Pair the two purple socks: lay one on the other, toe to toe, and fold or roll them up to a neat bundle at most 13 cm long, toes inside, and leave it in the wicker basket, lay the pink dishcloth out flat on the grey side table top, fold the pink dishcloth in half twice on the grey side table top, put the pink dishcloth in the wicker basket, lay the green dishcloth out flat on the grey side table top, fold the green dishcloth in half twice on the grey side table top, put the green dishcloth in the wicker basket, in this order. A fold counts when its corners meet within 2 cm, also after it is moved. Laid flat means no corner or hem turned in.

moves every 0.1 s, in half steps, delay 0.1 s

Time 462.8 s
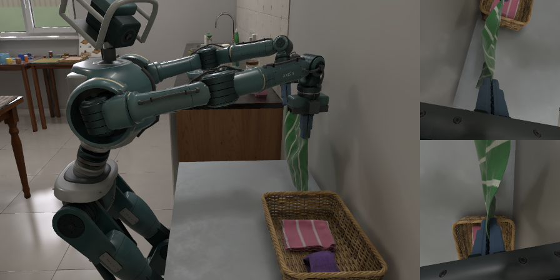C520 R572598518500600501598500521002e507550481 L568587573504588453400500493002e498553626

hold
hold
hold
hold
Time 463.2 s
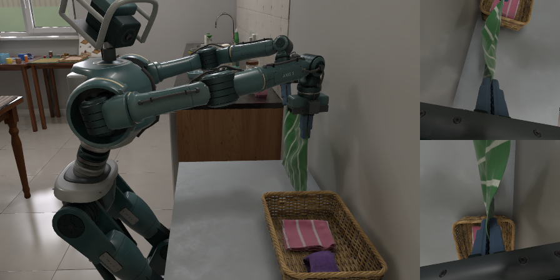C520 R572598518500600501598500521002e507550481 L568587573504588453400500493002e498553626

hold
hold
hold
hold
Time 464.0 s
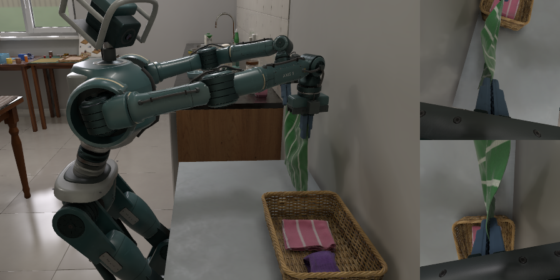C520 R572598518500600501598500521002e507550481 L568587573504588453400500493002e498553626

hold
hold
R498504501 L497504499
R487520501509500500500 L483522501
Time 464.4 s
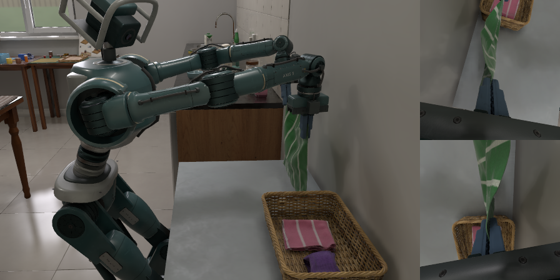C520 R572599518500600501598500521002e507550481 L568587573504588453400500493002e498553626

R474536501518500500500 L466540503
R454542497517500499500 L445548500503498496500
R437544497513500494500 L426550497506498493500
R425544495507500490500e477504405 L412552497508498489500e450510572
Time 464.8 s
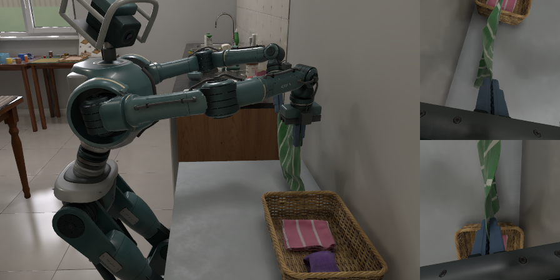C520 R563608518502599511598496521002e506554462 L557597573507589455400503492002e491558639

R423544496504500489500e477498422 L412552495509502487500e452504558
R426548497501496488500 L415556493515510484500
R429554496499494489500 L421566493519520480500
R436560495499490489500 L426572493521526479500
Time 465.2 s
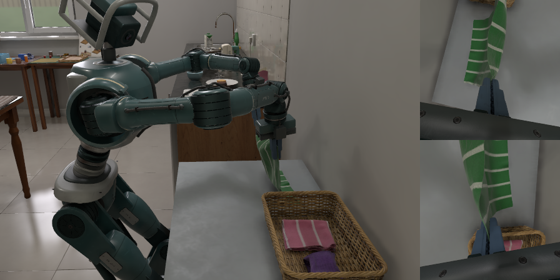C520 R548618517511599513596486523002e501555447 L539609572516592464401516499002e483560649

R438566496499488489500 L427574495524528480500
R439568498499490487500 L429574494524526480500
R441568497499490487500 L429576494524526480500e500512500
R443564496499490487500 L431572495525526482500
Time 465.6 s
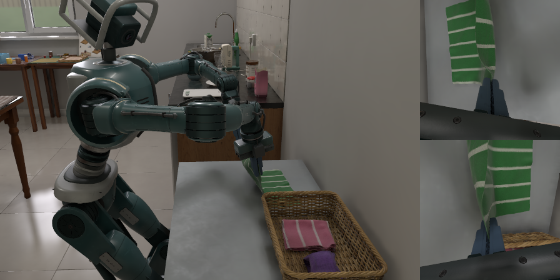C520 R534632516519597513593478530002e499560441 L524626570524594476407529523002e481563651

R443566496499490487500e494524487 L431572495525526484500
R441566497499488487500e497524493 L429574496526524485500
R438564496499488487500e497532495 L429572494527524487500
R433558494494490487500 L427568495526520490500
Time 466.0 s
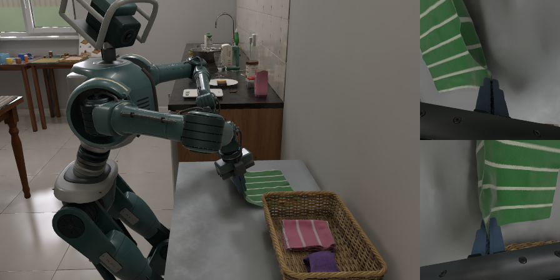C520 R522646515527595514587469538002e497565438 L508641569531595489417532545002e485569646

R433550494490492489500 L429564494526516494500
R441532497491492491500 L440550495521512497500
R454520495493494494500 L454538497516510497500
R474508497496496497500 L475522498
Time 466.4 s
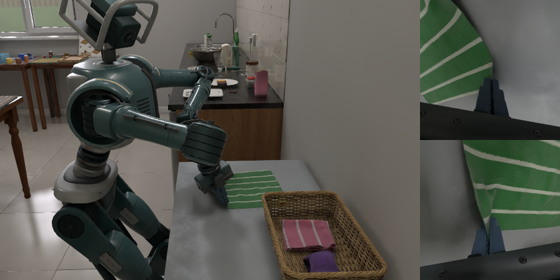C520 R509654514533594511583466545002e498572440 L496652568534594501423527558002e492577637

R490504498497498499500 L491508500504502500500
hold
hold
R500498500500500500520 L500500500500500500520
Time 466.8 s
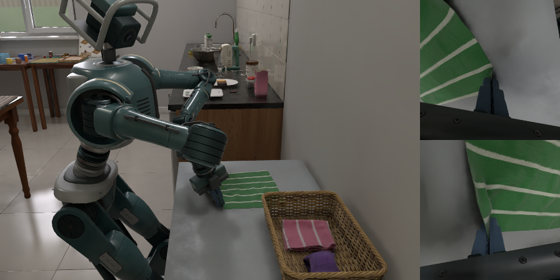C520 R508654514533594510582466546002e498572440 L494653568534594503423526559002e493578635

hold
L500500500
R497500499
R486500498496496506500 L495500503499500507500
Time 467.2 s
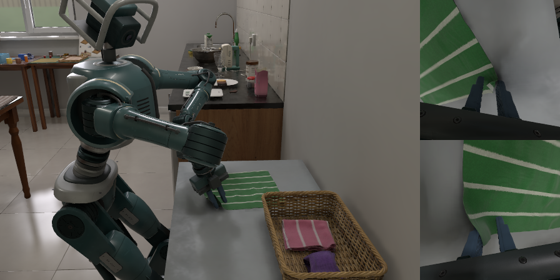C520 R507654514533594510582466546022e498572440 L494653568534594503423526559022e493578635

R469502495493492512500 L489500505498500514500
R462500494492490515500 L486500504495500518500
R460500495491488518500 L486500504495500518500
R457502494491488518500 L485500505495502518500
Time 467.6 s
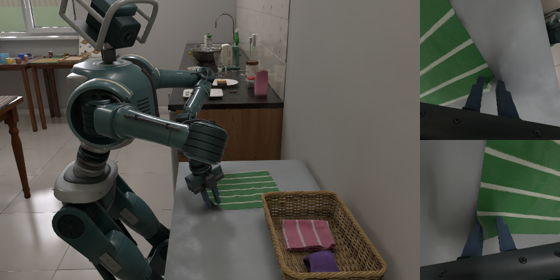C520 R501654513525597507582476552022e499571441 L492653568524597500421519558022e491577638

R457502494492488517500 L486500507495502518500e488486517
R457500494492488517500 L486500507498500519500
R462496494492490517500 L487496506497500517500
R477476498496494511500 L493478503498500510500
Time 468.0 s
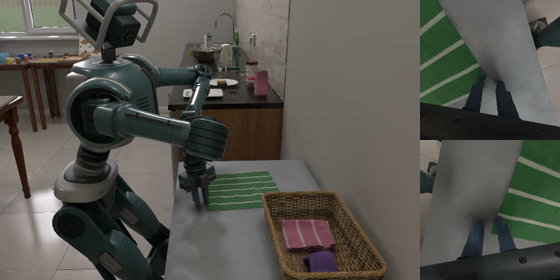C520 R491654511510599502579491561022e500569443 L489653570510599497419509558022e488574642

R493452499 L498454501
R499436498 L497438499
R500434500e494450492 L500434500
R498458501 L500458500
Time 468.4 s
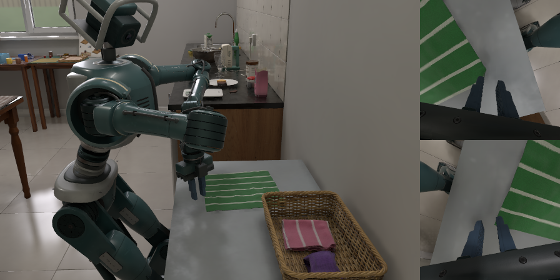C520 R490642511509600502578492562022e499561441 L488641570508600497419509558022e487567644

R500484500
L500500500
hold
L504502498501500502478
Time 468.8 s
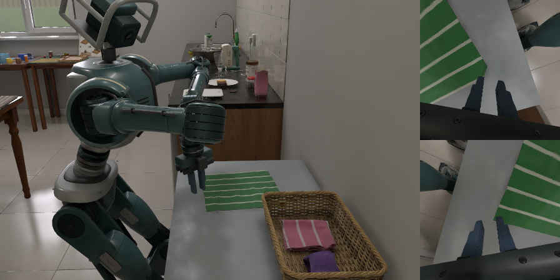C520 R490639511508600502578492562022e498559441 L488639570508600497419509558022e487566644

L520512491501502506500
L536524483502506510500
L540536481505506511500
L533546485504504509500
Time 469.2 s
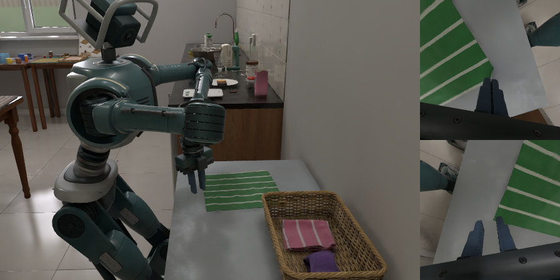C520 R490640511508600502578492562022e498559441 L494644567502600499421502561000e491568640

L512554497503502505500e512520483
L491552509
L481538516
L477520517
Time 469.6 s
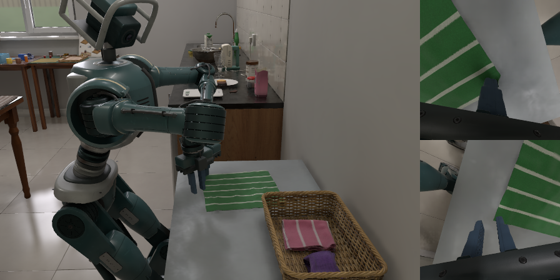C520 R490640511508600502578492562022e498560441 L494654568500600500421499562000e492573638

L484508512
L494498505
L499476503
L501450502
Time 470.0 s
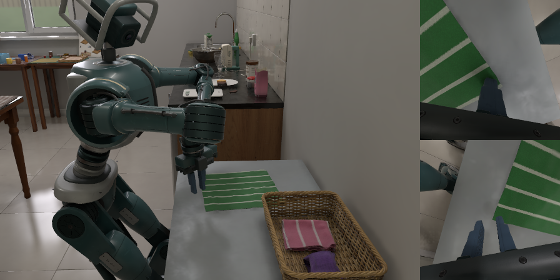C520 R490640511508600502578492562022e498560441 L492653570500600500421500561000e490572640

L500432500
L498430501
L500456500
L500484500
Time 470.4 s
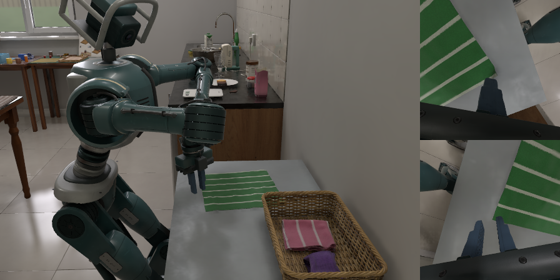C520 R490640511508600502578492562022e498560441 L492640570500600500421500561000e489566642

hold
hold
R524500504501504502510 L521500501500492500532
R550500507501510502500 L544500504498484501500
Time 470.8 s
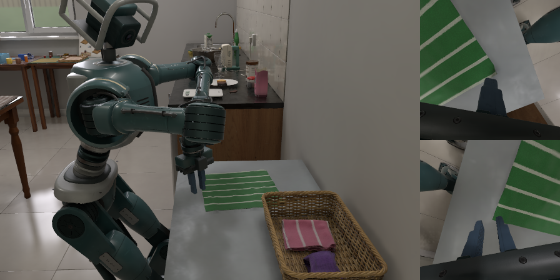C520 R492640511508600502579493561023e498559441 L493640570500600500420500560003e489565642

R573502510502516504500 L566502504498476501500
R590502513503520505500 L582502506498470501500e504498494
R604500515503522505500 L591500506498466501500e508496489
R611500516504524505500 L600500506496464502500e511502486
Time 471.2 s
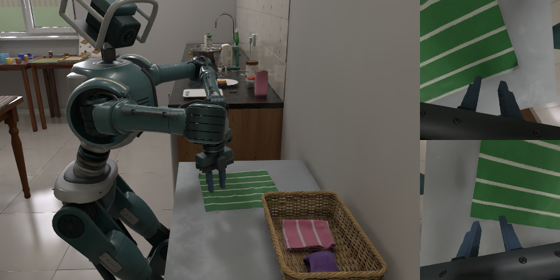C520 R510640514505600502587495549032e500560443 L510640571499600499409500541032e490565641

R614500517504526505500 L603502507496462502500e514506482
R614502517503526505500 L603500507498462501500e518504476
R616502516503526505500 L604498509498462501500e523502469
R613500515503526505500 L601500508498464501500
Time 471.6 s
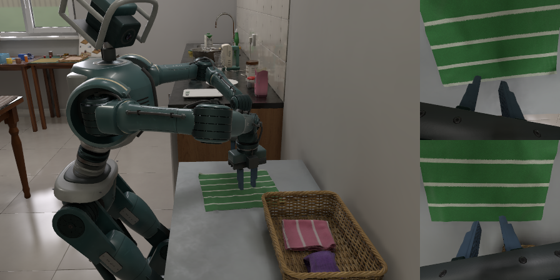C520 R535640518501600504595498532032e504563451 L532640573498600496401499514032e494566636

R606500514503524505500 L596500506498466501500
R596502512502522504500 L585502507498468501500
R576502511500516504500 L567502506498474501500
R557500509499512503500e509508551 L551500505500482500500
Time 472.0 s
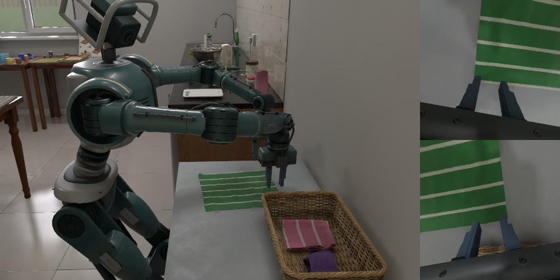C520 R555641521497600505599503516032e508568464 L550640575498600494400497491032e498569628

R530500503e505498529 L527500501500492500500
hold
hold
R500498500502502499500
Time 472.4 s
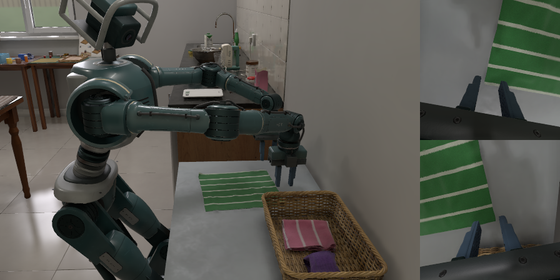C520 R559641521497600505599503514032e508568468 L554640575498600494401497488032e499569626

hold
R500504500500500500500 L501504502
R500522500 L499522503
R500544500 L497540504
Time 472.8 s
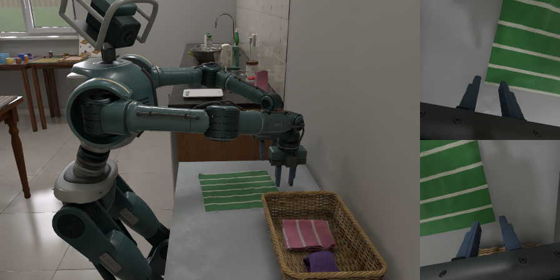C520 R559642521497600505599502513032e508569468 L554642575498600494401497488032e499570626

R500558500 L497554504
R498560501 L497558504e501522493
R498552501 L498550501500498500500
R500538500 L500536500
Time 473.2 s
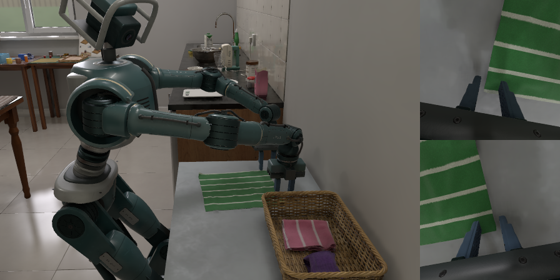C520 R559654521497600505599503513032e508576470 L553653576498600494401497487032e499575624

R502520499 L500520500
hold
R500510500
hold
R500510500500500500489 L500508500500500500490
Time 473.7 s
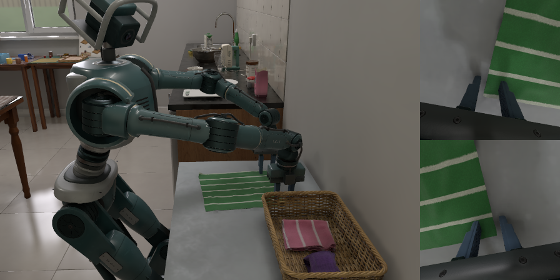C520 R559656521497600505599502513032e508577471 L553655576498600494401498487032e499576624

R496510500 L496508500
R490510498501500502480 L490508498499500503481
R490510498499500503500 L488508499500500504500
R490510498499500503493 L489508501500500504493
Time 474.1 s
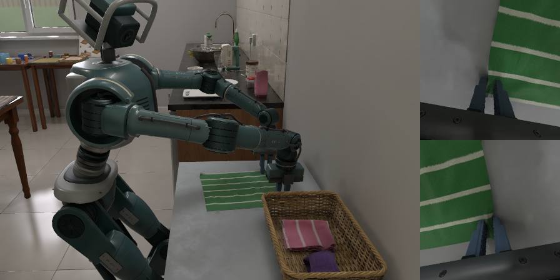C520 R558656521496600505599503513011e508577470 L552655575497600494401497487012e499576624

R490508498499500503494 L489508501500502504494
R495508498 L494506501
R495504498500500504500 L494504501499500503495
R492502497 L494500501
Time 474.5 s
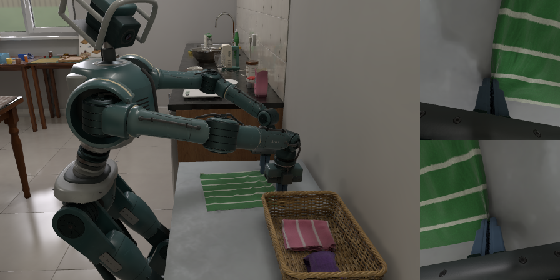C520 R556656521494600504599505513003e508577470 L550655575495600494401495487002e499576625

hold
R497500499 L498498501501500502500
R495488498 L494488501
R490476498 L488476499
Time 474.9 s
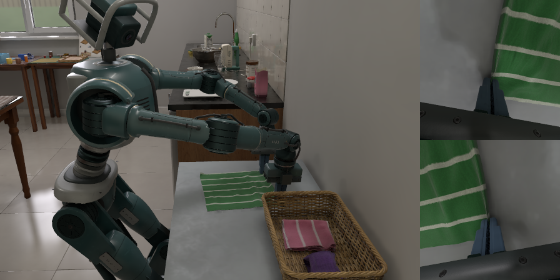C520 R555655521493600504599506513003e508576469 L549654575494600494401494487002e499576625

R488466497e501472484 L487468500
R486466498 L487466500
R490480498 L493478499
hold
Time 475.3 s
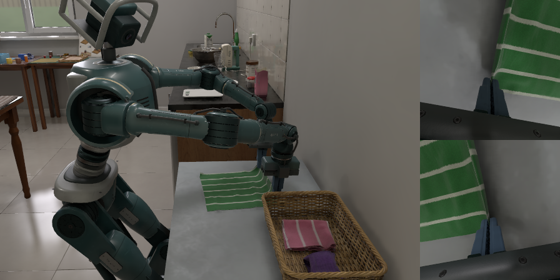C520 R553649520494600505599506513003e508572465 L547648575495600494401494487002e498572628

hold
hold
hold
R483486497500500496500 L481486498500500496500
R464470495500500491500 L462472494502500490500
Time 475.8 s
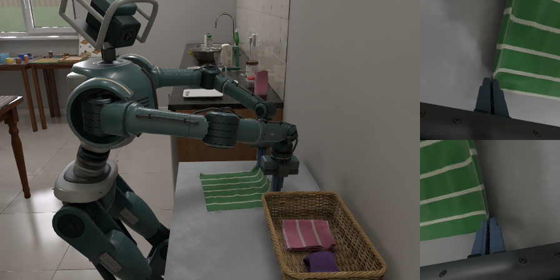C520 R552649520494600505599506513003e507571464 L547648575495600494401494487002e497572629

R447454490502500486500 L443456491502500486500
R435448489501500484500e491476458 L433452489501500484500e476460542
R428450487500500482500e476450440 L427454490501498484500
R421458486502500481500e473446442 L422460488503498483500
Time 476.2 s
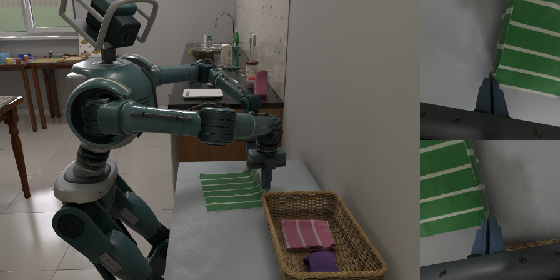C520 R541639519504600505599495513003e503562450 L534639573506600495401505487002e492564638

R415474484503500483500 L416474486503500483500
R413496484503500483500 L414494487503500483500
R420516485501500484500 L419516487501500484500
R428530487501500484500 L428528487501498484500
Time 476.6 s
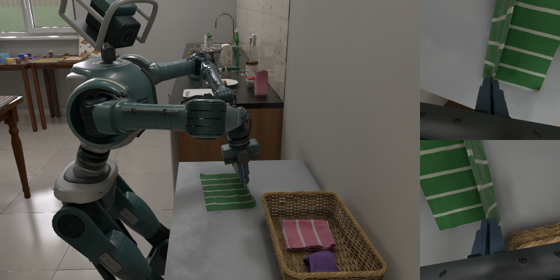C520 R523635515518598508597481513003e498558440 L517634569519598497403519487002e489562642

R445536491501500488500 L445534491501498488500
R463530493501500493500 L464528495500500491500
R480518496500500496500 L481518498
L493506499
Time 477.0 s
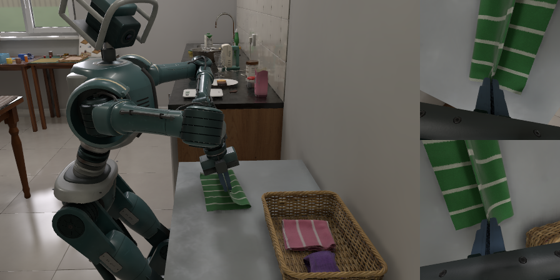C520 R512641513526596509595473513003e497562438 L506641568528596497405527486002e490566641

R500502500
hold
hold
hold
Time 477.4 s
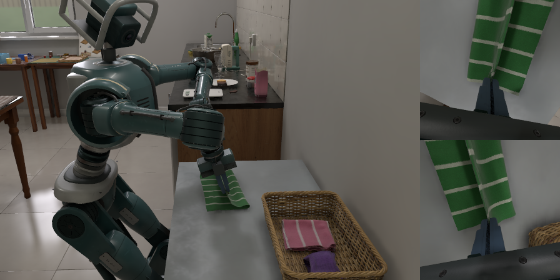C520 R512642513527596509595472513003e497562438 L506641567528596497405527486002e490567641

R480506496500500491500 L482508500504500489500
R460514495501502479500e503516501 L466518498503498479500
R457530494502502472500 L462532498502498472500
R465544496502502472500 L468544497504498471500
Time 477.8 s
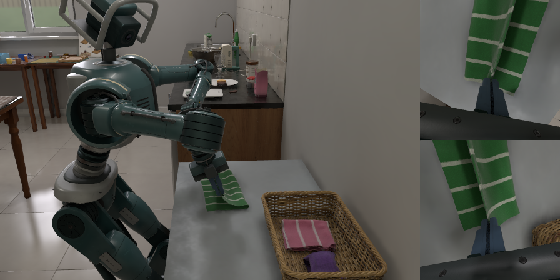C520 R506644513536593509592463512003e497564438 L501643567537593499408537486002e491569639

R474548497502500475500 L477546498504500476500
R483540497501500479500 L484538499501500479500
R491524500503500488500 L491522500
R497508499502500495511 L497508499500500496512
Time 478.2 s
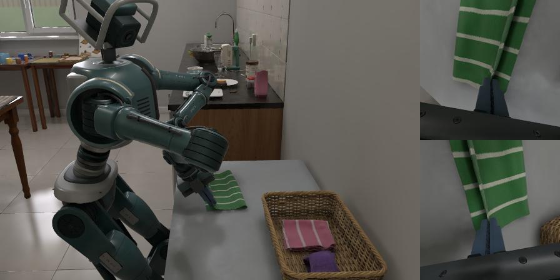C520 R501653512552585511584447511003e498577442 L496653567553585500416552487002e494582633

L502498499
R500498500
hold
R498500501498500505500 L498500501500500504500
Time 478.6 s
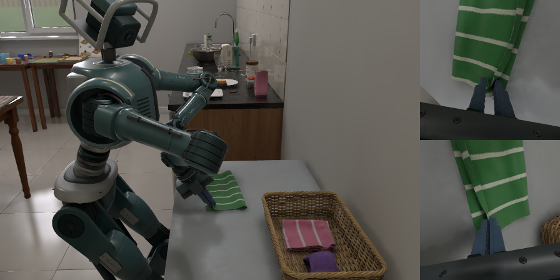C520 R501653512552585511584447511004e498577441 L496652566553585500416553487014e494582632

R486502498497500521500 L487502500499500522500
R474504497495500542500 L473504499497500541500e493468523
R467506496494498554500 L465504496494502554500e490462525
R466500498494498554500 L467500496494502554500
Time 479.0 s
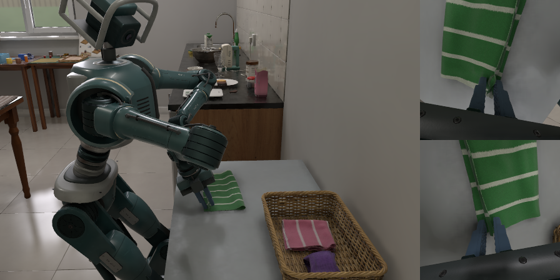C520 R496654511528596508595471512014e498571440 L492653566529596498405529487014e492577636

R478478499496500535500 L479480497496500535500
R491456500 L490458498498500514500
R497442499e495454494 L497444499
R500440500 L500442500
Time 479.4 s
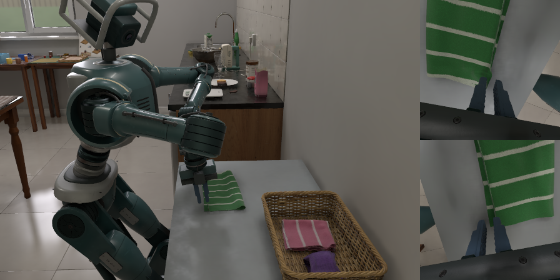C520 R494646511513599507598486513014e498563439 L489645566514599496402513486014e491570639

R500462500 L501464502
L500488500
R500500500 L500500500
hold
R501500502501504502540 L502500499500500500486
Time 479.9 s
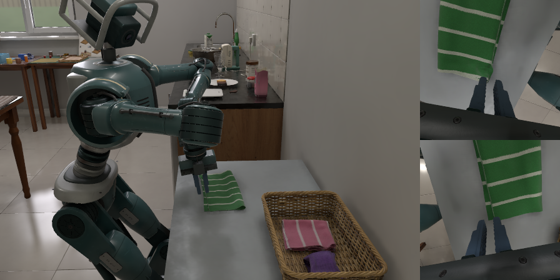C520 R494641511513599507598486513014e497560438 L489641566514599496402513486014e491567640

R504502509503532505540 L506502495496500502500
R508504518507564510540 L512504488494500505500
R514506524506582513540 L515506484494500507500
R514506524506588513540 L517506483494500507500
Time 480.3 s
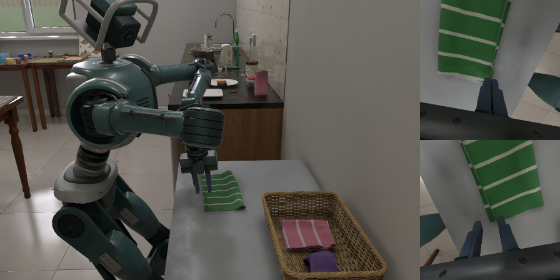C520 R495641514510599506598491481036e499564441 L491641564512599494402511486000e491568640

R514506524505588511540e515520526 L517506483493500508500
R514506524502586510540e515514526 L516506486493500508500
R512506525501588511540e514516531 L516506486494500505500
R514506524500588509540e513518527 L517506483494500505500
